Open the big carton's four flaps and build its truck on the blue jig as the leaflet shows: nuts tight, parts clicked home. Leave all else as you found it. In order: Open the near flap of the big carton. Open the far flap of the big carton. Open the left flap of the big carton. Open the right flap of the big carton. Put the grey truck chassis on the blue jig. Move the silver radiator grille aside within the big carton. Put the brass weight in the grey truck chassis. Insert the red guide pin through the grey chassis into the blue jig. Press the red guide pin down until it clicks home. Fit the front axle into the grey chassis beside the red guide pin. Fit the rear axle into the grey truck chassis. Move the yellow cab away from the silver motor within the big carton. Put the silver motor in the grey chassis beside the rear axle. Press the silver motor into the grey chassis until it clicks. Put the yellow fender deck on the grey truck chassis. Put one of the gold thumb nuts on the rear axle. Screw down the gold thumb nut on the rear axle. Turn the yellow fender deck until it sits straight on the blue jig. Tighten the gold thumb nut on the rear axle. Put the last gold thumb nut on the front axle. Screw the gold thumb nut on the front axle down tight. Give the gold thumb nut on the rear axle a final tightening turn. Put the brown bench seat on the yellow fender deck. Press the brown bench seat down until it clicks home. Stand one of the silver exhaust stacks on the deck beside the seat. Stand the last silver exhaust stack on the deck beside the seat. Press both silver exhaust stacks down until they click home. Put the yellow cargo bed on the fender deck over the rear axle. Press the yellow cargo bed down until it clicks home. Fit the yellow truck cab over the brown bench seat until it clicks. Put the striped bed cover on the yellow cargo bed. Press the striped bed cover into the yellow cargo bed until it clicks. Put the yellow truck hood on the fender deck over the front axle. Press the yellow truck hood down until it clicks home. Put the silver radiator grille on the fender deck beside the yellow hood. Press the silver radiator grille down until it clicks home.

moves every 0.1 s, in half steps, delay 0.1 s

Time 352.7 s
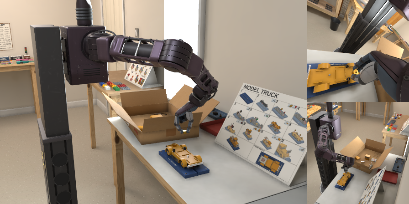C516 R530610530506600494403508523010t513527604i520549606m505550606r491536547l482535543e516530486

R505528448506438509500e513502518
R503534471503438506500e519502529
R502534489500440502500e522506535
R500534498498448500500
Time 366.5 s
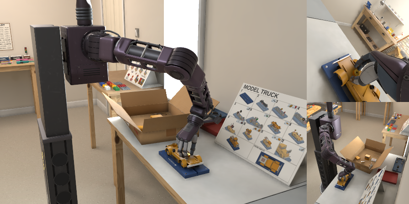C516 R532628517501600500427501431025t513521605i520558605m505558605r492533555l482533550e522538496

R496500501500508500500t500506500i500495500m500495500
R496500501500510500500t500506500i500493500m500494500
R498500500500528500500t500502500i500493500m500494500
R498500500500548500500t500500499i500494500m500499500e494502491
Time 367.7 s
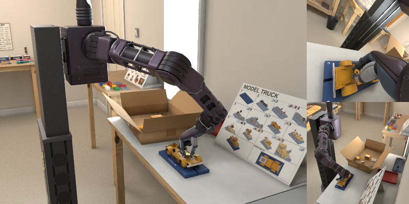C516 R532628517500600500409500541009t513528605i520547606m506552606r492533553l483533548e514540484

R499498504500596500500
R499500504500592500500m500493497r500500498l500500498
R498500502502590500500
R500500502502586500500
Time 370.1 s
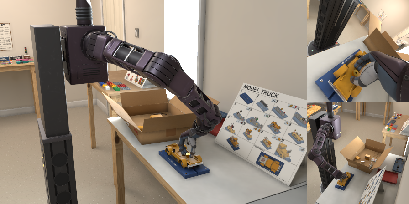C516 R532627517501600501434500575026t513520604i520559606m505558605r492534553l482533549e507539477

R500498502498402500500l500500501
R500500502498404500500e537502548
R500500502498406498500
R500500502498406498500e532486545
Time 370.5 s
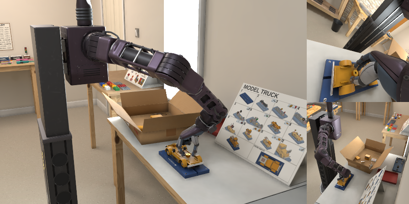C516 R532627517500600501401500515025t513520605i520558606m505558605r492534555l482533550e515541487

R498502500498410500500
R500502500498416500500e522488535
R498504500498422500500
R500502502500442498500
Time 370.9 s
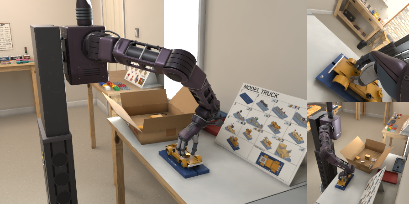C516 R532628517500600500412500453025t513520605i520558606m505558605r492534555l482533550e521539495

R498500502500470498500
hold
hold
hold
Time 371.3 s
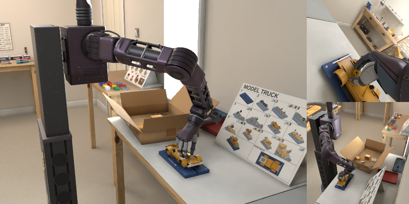C516 R532628517501600500428500431025t513520605i520558606m505558605r492534555l482533550e522538496

R498500502500504500500t500506500i500494500m500495500
R498500500500506500500
R498500500500508500500t500506500i500494500m500495500
R498498500500512500500t500506500i500494500m500495500
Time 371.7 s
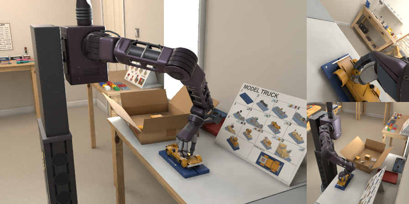C516 R532628517500600500426500433017t513525605i520553606m505554605r492534555l482533550e522538496

R496498501500528500500t500501500i500494500m500495500e500498498
R496500501500548500500i500494500m500499500
R498500500500568500500t500506498i500498499m500498499
R498500500500580500500t501512497i499498498m500497498r500500499l501500499
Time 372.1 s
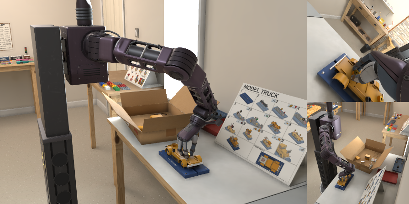C516 R532628517500600500411500454013t512525605i520548606m505552606r492534555l482533550e521538496

R496500503500588500500t502515495i499497498m500494497r500500497l501500498
R496498503502592500500t502514496i499496498e475502462
R496498503502594500500i499495498m499493497l501500498
R496498503500596500500r500500498l500500498
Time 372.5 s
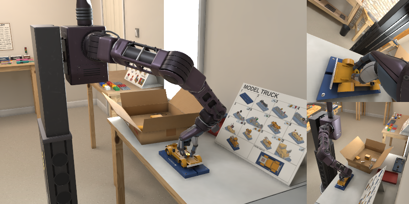C516 R532628517500600500401500516010t513528605i520549605m506552605r492534553l482533548e517540489

R496498503500598500500r500500498
R496498503502596500500r500500498l500500498e456490449
R498498502502594500500i499495499r500500498l500500498
R498498502500594500500r500500498
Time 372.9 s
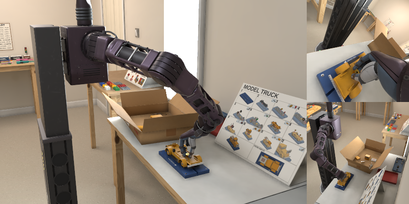C516 R532628517500600500435500576009t513528605i520548605m505551605r492534551l482533546e509539479

R498498502500590500500
R498500502502586498500t500513496r500501498l500501498
R500500502502580498500
R500498502500570500500
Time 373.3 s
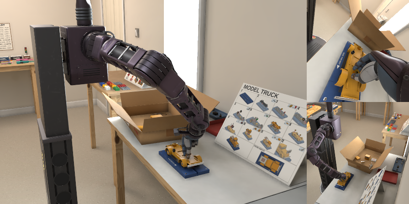C516 R531628517500600500494500600009t513528605i520548605m505552605r492534548l482534544e499537470

R500498502500544500500
Rr499501499l500501499
hold
R500498502500500500500
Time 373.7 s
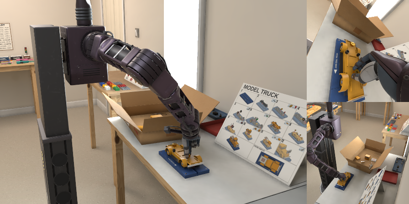C516 R531628518500600500520500598009t513529605i520548605m505552605r491535547l482535543e494536466

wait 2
R500500502500496500500t500506498i499497499m500496498
R500500500500494500500t499500500i500499500m500499500
R500500500500492500500t500498500i500502500m500502500
R500498500500490500500t500496500i500504500m500504500
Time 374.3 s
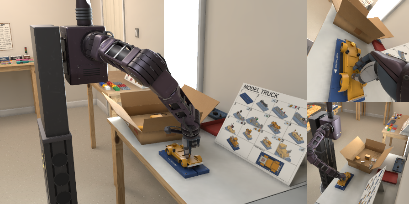C516 R531628517500600500518500598010t513528605i520549606m505553605r491535547l482535542e495536466

R500498502500472500500t500492499i500510499m500508499r500500501l500500501
R500496502498452500500t500493500i500510499r500499505l501498504
R500494502498432500500t500496500i500507500m500502500r500500504l500499503
R500494502500420500500r500499503l501498505
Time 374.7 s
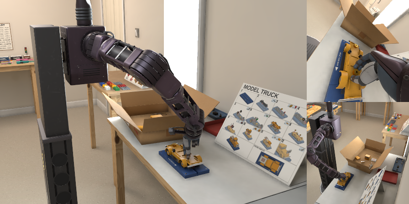C516 R532628517500600500498500600024t513522604i520556605m505559605r491535548l482535544e497537468

R500496502500412500500i500499500r501498503
R498498502498408500500l501499503e551510546
R498500502498406500500r500499502
R500498502498404500500r500500501l500500501
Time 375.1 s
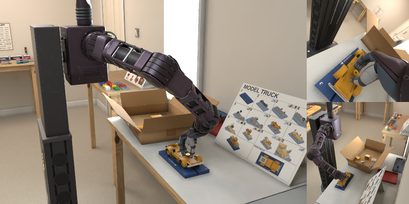C516 R532627517500600500441500580026t513520605i520559605m505558605r492533553l482533548e506539475

R500500502498402500500r500500501l500500501e544506551
R500498502498402500500
R500500502498404500500r500501501
R500500502498406500500e532490545
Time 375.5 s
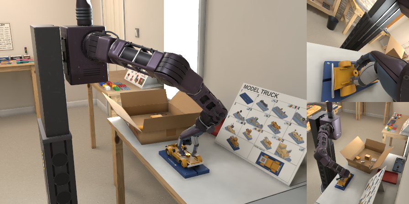C516 R532627517500600501403500523025t513520605i520559605m505558605r492533554l482533550e515541486

R500502500500408498500e530482541
R500502500500414498500r500500501
R498502502498420500500
R498502502498430500500e514492524
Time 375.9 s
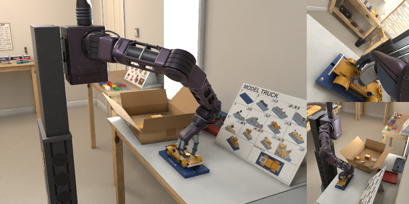C516 R532627517500600501409501459025t513520605i520559605m505558605r492534555l482533550e520539494

R498502502500456500500
hold
hold
hold
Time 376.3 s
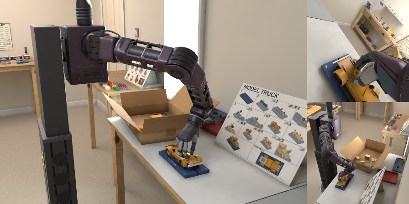C516 R532628517500600501428500431025t513520605i520559605m505558605r492533555l482533550e522538497

R498498500500504498500t500505500i500496500m500495500
R498498500500506498500
R498500500500508500500t500505500i500496500m500495500
R498500500500510500500t500505500i500496500m500495500
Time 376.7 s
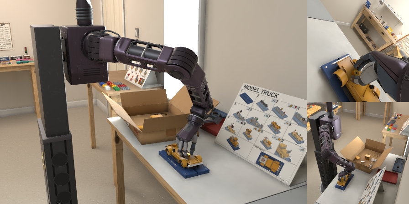C516 R532628517500600500426501433019t513524605i520556605m505555605r492533555l482533550e522538496

R496500503500528500500t500501500i500496500m500495500
R496498501500548500500t500499500i500496500m500495500
R496498501500568500500i500496500m500500499
R498500500500580500500i500496500e488504480
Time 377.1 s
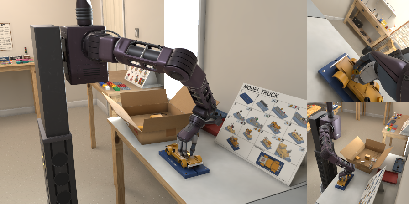C516 R532628517500600500414500449014t513525605i520551605m505551606r492533555l482533550e521539495

R498500502500588500500i500496500
R498498502500590500500i500495500
R496498501500594500500t500504499i499499500
R498500502502598500500t501508498i499498499m500497499r500501499l500500499
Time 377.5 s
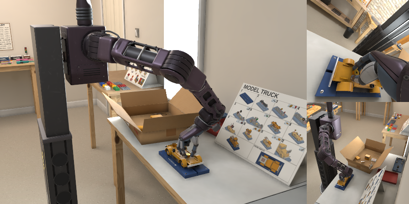C516 R532628517500600500400500507013t513524605i521548606m505552605r492533555l482533550e517540489

R498500502502598500500t501510498i498498499m500496499r500500497l500500498e461496450
R498498502502598500500t501507499
R498498502500596500500i499496499l501500498
R498500502500592500500t500507498i499495498r500500498l501501498
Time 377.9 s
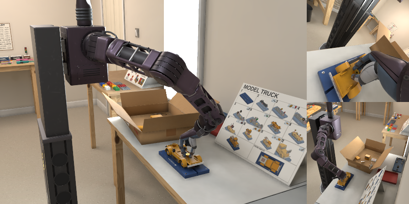C516 R532628517500600500429500571010t513527604i520548606m505552605r492534553l482533548e509539479

R498500502500590500500t500508497m500495498r500500498
R500500502502586500500t500509497i499495498m500494498r500500498l500500498
R500500502502580498500t501511497i499495498r500500498l500500498
R500498500500570498500m499494497r500500498
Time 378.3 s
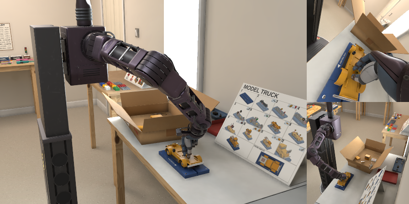C516 R531628518500600500487500599010t512527604i520547605m505552605r492533551l483533546e499537470

R500498500500542500500r500500498l500501498
R500500502500516500500t501509497i499494498m499493497r499501498
R500500502
hold
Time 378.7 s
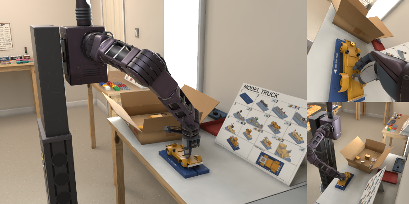C516 R531628518500600500520500598009t513528604i520548605m505552605r492534549l482534544e494536466

hold
R500498500500496500500t500505499i499497499m500497499
R500500500500494500500t500501500i500501500m500501500
R500500500500492500500t500498500i500502500m500502500
R500500500500488500500t500496500i500504500m500504500
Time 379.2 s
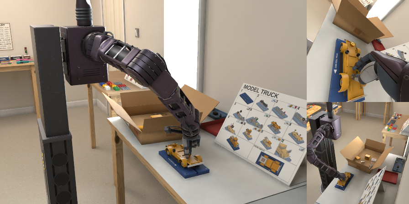C516 R532628518500600500519500598011t513528604i520549606m505553605r491534548l482534544e494536466

R500498502500470498500t500493500i500509500m500506500r500500502l500500501
R500496502498450498500i500510499m500506500r500500503l500500503
R498494502498432500500i499507500m501502500l500499503
R498494502500420500500r500501504l501498503e544508533
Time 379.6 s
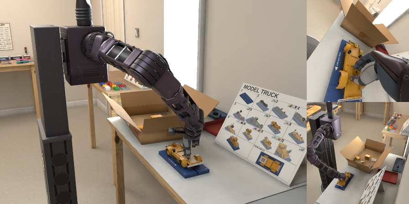C516 R532628517501600500498500600023t513522604i520556605m505559605r491534550l482534545e497537468

R500496502500412500500i499500500r500500503l501498503
R502496502498408500500i500499500m500499500r500501503
R500500502498406500500r500500502
R500500502498402500500i500499500
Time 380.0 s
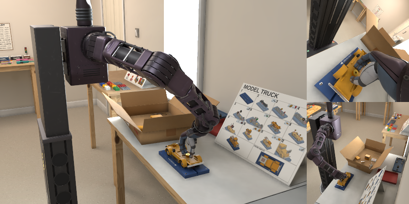C516 R532627517501600501441500581026t513520604i519559605m506558605r492534554l483532548e506539475

R500500502498400500500i500499500l500501501e546506555
R500498502498402500500r500499501
R500498502498404500500
R498500500498406498500e532492543
